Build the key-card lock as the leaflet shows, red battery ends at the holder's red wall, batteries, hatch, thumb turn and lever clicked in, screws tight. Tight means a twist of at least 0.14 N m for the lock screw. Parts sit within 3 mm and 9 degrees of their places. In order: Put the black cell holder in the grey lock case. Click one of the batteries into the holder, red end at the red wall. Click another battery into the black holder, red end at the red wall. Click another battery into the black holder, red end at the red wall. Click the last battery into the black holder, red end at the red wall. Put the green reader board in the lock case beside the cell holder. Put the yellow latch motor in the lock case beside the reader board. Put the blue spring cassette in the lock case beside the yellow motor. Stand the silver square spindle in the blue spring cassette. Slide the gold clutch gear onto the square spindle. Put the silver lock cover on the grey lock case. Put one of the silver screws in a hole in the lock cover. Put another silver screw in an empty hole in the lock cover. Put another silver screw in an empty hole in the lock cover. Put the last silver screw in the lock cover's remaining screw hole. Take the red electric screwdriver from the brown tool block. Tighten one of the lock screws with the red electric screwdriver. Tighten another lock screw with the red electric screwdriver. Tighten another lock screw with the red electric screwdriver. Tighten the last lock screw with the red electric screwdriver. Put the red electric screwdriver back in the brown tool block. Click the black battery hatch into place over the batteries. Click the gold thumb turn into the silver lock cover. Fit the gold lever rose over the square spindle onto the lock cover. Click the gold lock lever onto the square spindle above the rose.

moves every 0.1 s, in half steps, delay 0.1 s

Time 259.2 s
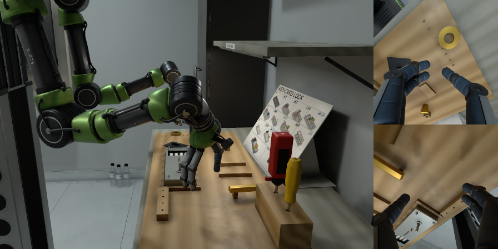C515 R509585434499600509431506427098t500442645i512556647m488557647e418553444 L492590591500600501561499579021t500520645i512481646m488481646e398555563

R513500346507540505500t500507500i500495500m500495500
R532498353507542505500t500506500i500495500m500495500
R557500364507546507500t500501500i500499500m500500499
R590498390507548507500t500498500i500501500m500500499
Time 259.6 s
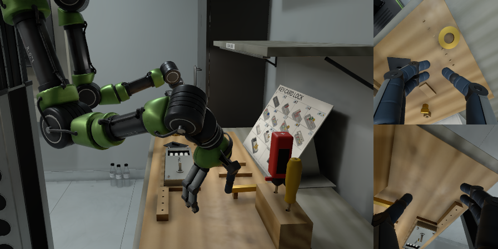C515 R513586408499599515416507447087t500448646i512552647m488552647e425550435 L492590591500600501561499579021t500520645i512481646m488481646e398555563

R619498418507548509500m500501500
R638498446507546509500
R646498463507544509500
R634498474505540507500
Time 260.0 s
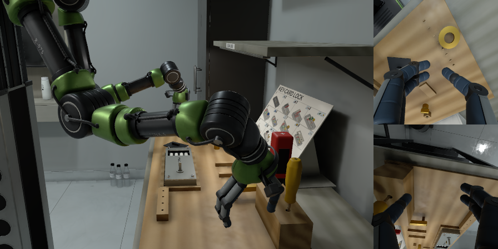C515 R533586393498598521404504473090t500446646i512553647m488553647e441540423 L492590591500600501561499579021t500520645i512481646m488481646e398555563

R617498482503534504500
R588502489504526502500
R561506493502518502500
R534506498
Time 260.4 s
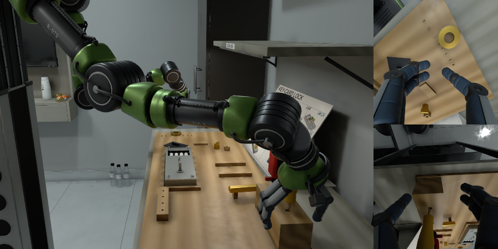C515 R554587389498597525400500493090t500446646i512553647m488553647e462520415 L492590591500600501561499579021t500520645i512481646m488481646e398555563

hold
hold
hold
hold
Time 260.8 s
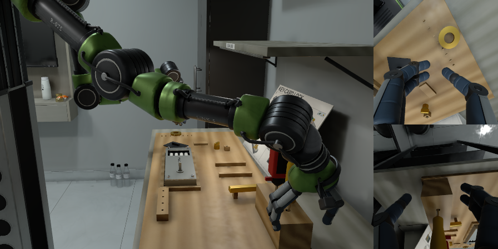C515 R556587389499597525400500495090t500446646i512553647m488553647e464517414 L492590591500600501561499579021t500520645i512481646m488481646e398555563

hold
R498496504
R497496506
hold
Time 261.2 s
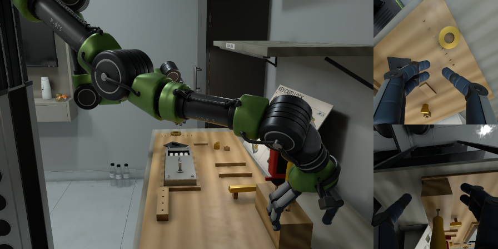C515 R556587389499597525400500495090t500446646i512553647m488553647e464517415 L492590591500600501561499579021t500520645i512481646m488481646e398555563

R495496505
hold
hold
hold
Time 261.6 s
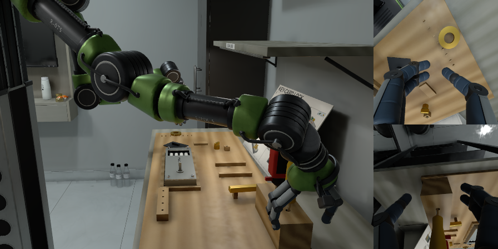C515 R556587389499597525400500495090t500446646i512553647m488553647e463518415 L492590591500600501561499579021t500520645i512481646m488481646e398555563

R497508512t500503500i500497500m500497500
R497520524t500504500
R496534534t500518499i500486500m500487500
R497538538500502500500t500504500i500497500m500497500
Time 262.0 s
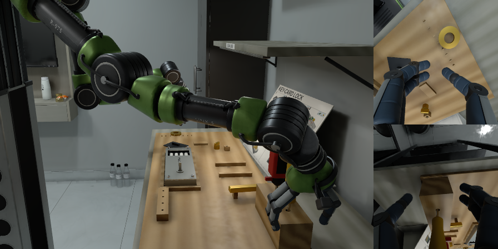C515 R556590391499597525400500495085t500449646i512551647m488551647e463518416 L492590591500600501561499579021t500520645i512481646m488481646e398555563

R496536534t500518498i500485499m500485499
R497528528t500493500i500505500m500504500
R496518518i500505500
R496512514t500489500i500507500m500507500
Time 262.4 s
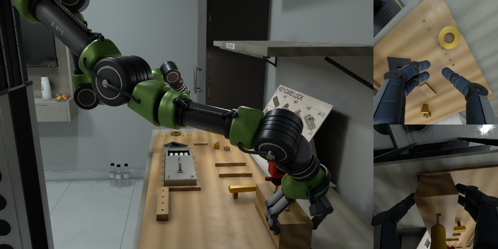C515 R555596396499597525400500495071t500457645i512544647m488544647e463521419 L492590591500600501561499579021t500520645i512481646m488481646e398555563

R497504506t500495500
Ri500501500m500501500
hold
Rt500501500
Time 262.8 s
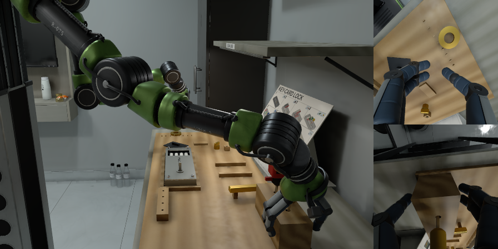C515 R555597397499597525400500495083t500449645i512549647m488549647e463521419 L492590591500600501561499579021t500520645i512481646m488481646e398555563

hold
Rt500504500i500496500m500496500
Rt500505500i500495500m500495500
Rt500505500
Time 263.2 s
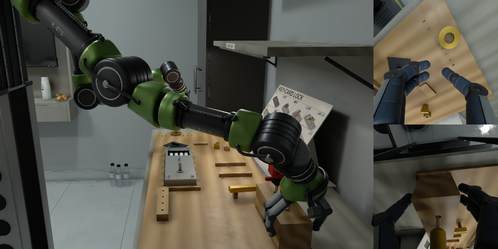C515 R555597397499597525400500495078t500452645i512547647m488547647e463521419 L492590591500600501561499579021t500520645i512481646m488481646e398555563

Rt500505500i500495500m500495500
Rt500505500i500495500m500495500
Rt500505500i500495500m500495500
Rt500505500i500499500m500500499
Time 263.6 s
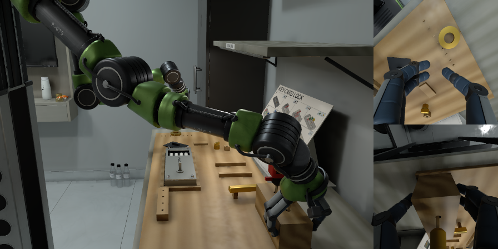C515 R555597397499597525400500495069t500457645i512543647m488543647e463521419 L492590591500600501561499579021t500520645i512481646m488481646e398555563

Rt500505500i500496500m500496500
Rt500518497i500486498m500486498
Rt500530493i500476496m500476496
Rt500533491i500473495m500473495
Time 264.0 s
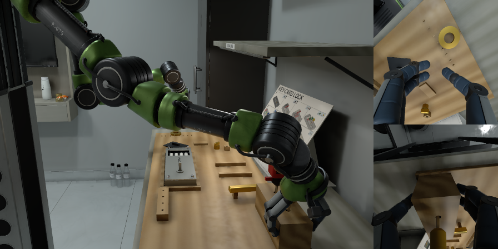C515 R555597397499597525400500495065t500460645i512542647m488542646e463521419 L492590591500600501561499579021t500520645i512481646m488481646e398555563

Rt500534490i500471494m500472494
hold
hold
hold
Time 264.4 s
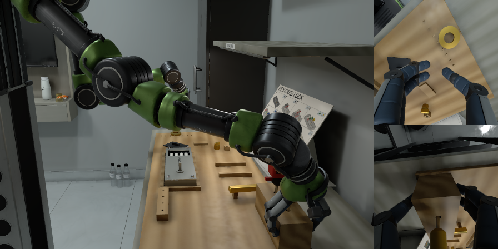C515 R555597397499597525400500495064t500461645i512541646m488541646e463521419 L492590591500600501561499579021t500520645i512481646m488481646e398555563

hold
hold
R496494502
hold
